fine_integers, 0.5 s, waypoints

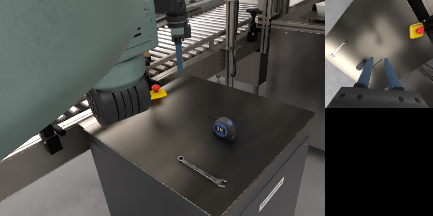R 448 213 1057, -1 0 -100, 73 68 0, 32. Camera -175 -388 1420, 56 65 -51, 71 -70 -10
44767,21328,105670,-12543,-28740,18,3209

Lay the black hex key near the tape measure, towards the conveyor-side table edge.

50468,14633,99129,-17536,-26054,-50,3209
